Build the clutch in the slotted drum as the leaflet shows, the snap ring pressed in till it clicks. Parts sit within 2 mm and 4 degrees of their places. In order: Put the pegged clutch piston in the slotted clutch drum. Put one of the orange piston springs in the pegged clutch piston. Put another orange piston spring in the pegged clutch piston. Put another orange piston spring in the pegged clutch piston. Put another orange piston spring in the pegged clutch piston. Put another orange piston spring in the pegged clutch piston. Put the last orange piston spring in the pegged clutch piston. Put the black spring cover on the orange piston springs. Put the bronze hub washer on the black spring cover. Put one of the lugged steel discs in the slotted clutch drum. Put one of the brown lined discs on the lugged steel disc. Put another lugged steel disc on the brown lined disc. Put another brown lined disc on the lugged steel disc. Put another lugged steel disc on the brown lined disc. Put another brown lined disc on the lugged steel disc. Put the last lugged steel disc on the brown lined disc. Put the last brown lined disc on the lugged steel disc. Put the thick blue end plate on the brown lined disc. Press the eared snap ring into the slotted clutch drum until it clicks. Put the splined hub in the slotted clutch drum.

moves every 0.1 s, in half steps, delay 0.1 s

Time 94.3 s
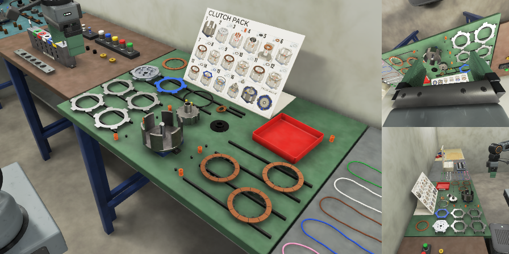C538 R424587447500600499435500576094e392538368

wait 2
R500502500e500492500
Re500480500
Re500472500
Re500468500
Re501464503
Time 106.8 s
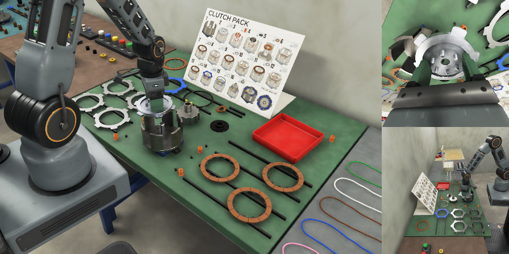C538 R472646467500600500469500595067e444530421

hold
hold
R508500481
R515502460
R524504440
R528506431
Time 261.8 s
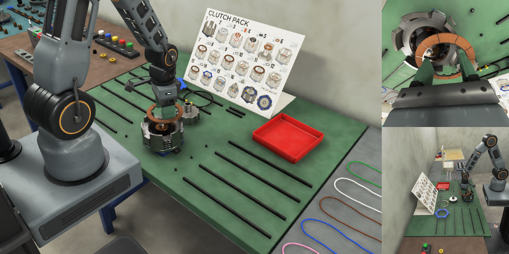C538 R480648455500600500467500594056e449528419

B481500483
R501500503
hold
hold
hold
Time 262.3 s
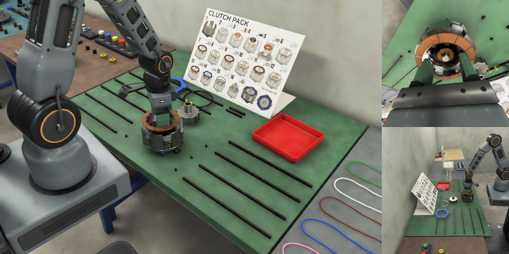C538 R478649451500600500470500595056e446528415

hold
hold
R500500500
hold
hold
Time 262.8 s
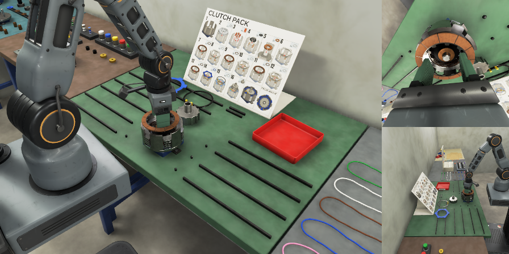C538 R478649451500600500470500595056e447528415

R500502500
R502504501
R503508504
R503510504
R503510504
R502508501
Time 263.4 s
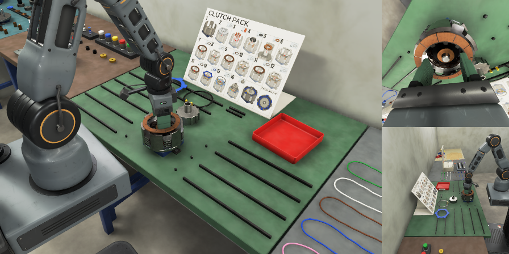C538 R479651451500600500470500595062e448529417

R502510501
R500510500
R500510500
R500510500
R500510500
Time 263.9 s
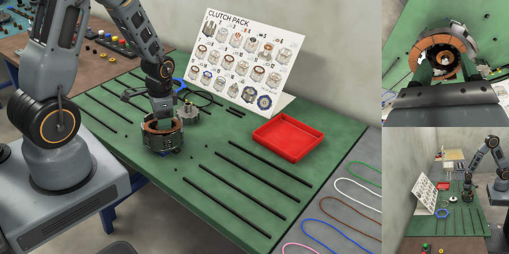C538 R479653451500600500470500595062e450531418

R500510500
R500510500
R500510500
R500512500
R500512500498500499484
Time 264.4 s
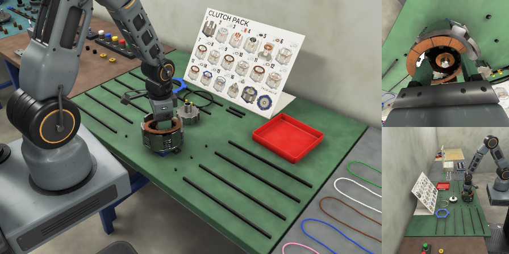C538 R479655451499600500470499595062e451531419

hold
hold
R501512498
hold
R502500496500500500500
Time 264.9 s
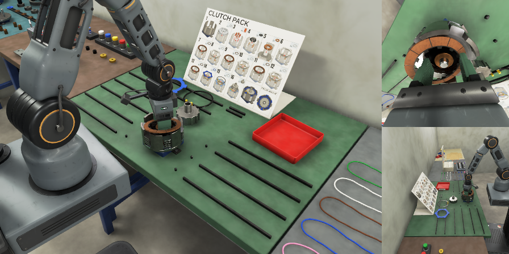C538 R479655453499600501470498595049e451531419

hold
R502502496
hold
hold
hold
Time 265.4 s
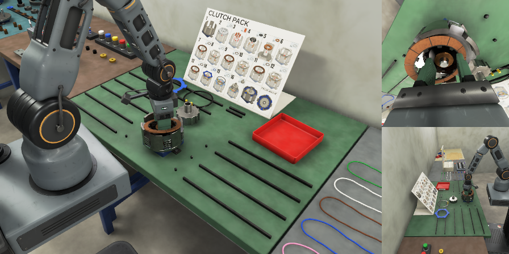C538 R479655452499600502470498596046e451531419

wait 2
R500502500
R500506500
R500508500
R500512500
R500514500
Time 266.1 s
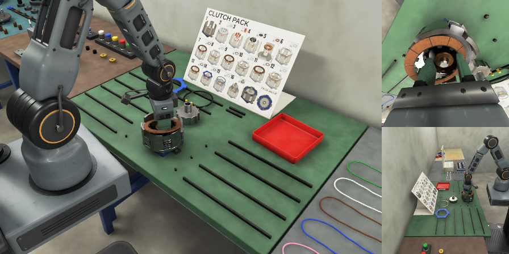C538 R479655452498600502470498595046e451531419

hold
R500514500
hold
hold
R500502500
R500488500496500498496
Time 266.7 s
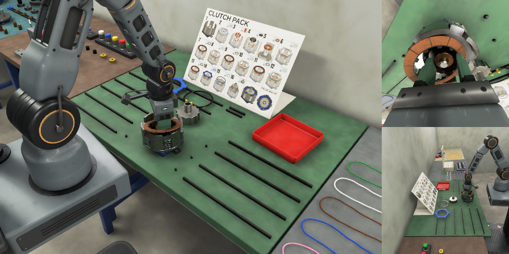C538 R479655452498600502470497595046e451531419

R500474500
R500466496496500498500
R503464495496500498500
R506468494495500497500
R503480495
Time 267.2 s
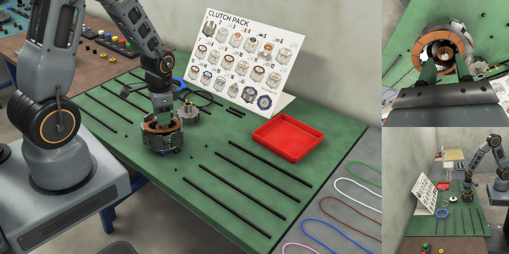C538 R479647451500600499470501595042e446528414

hold
R500500500
hold
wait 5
R498506499493488501500
R498510499486476501500
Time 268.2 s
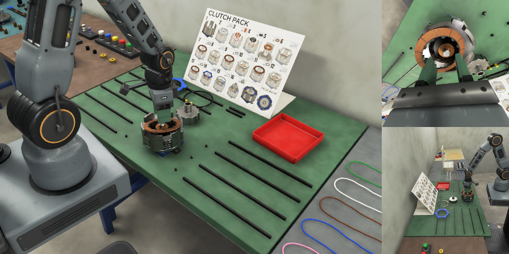C538 R480646451501600498469502595042e446528414

R498510499481470501500
R498508499481470501500
R499508497481470501500
R499510497481470501500
R500510500481470501500
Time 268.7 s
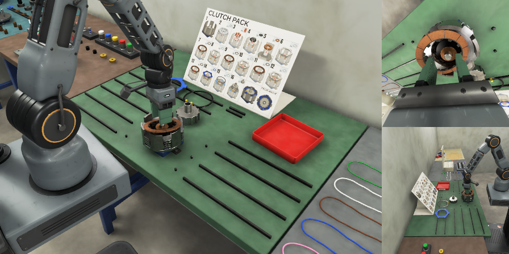C538 R479649450502598482445516582042e448531420

R500510500482470499504
R501512498484476500500
R500514496488484500500
R500518496496492500500
R501518494500496500516
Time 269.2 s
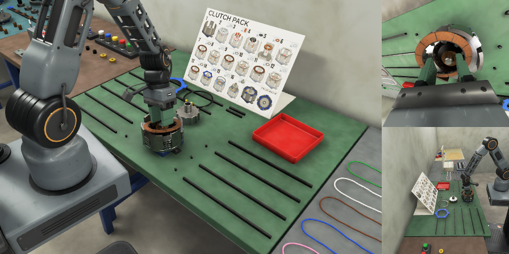C538 R479652450507595470429526566046e449534426

R500514496
R496516498
hold
hold
R496518498
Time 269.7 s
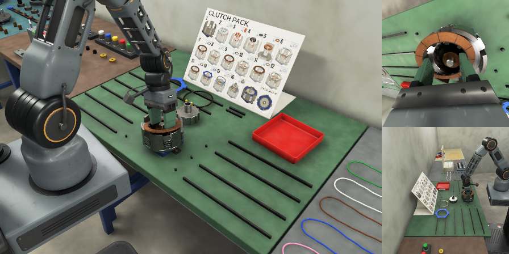C538 R480652449507595470429526565056e449534426

hold
hold
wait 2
R496508498
R496498498
R495494502506500501500
